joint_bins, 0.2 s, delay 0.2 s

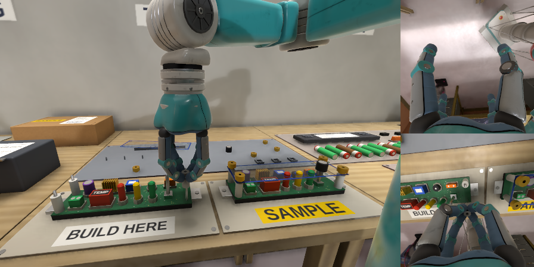R joints 77 68 -75 135 88 -82 -98, 327 -223 918, 1 0 -100, -100 -2 -1, 6, tips 0 -9 122, 10 0 122, 0 10 122, -10 0 122. L joints 87 103 -52 119 -59 108 -46, 311 398 1148, 0 0 -100, 0 -100 0, 126, tips 0 73 123, 73 0 123, 0 -73 123, -73 0 123. Torso joints 420. Base. Head -46 17. Camera 142 -67 1058, 67 -69 -29, -72 -70 0

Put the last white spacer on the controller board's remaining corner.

126 127 127 127 125 129 128 0 128 128 128 128 128 128 128 128 128 128 128 128 128 128 128 128 128 128 128 255 128 128 128 128 128 128 128 128 128 128 128 128 128 128 128 128 128 128
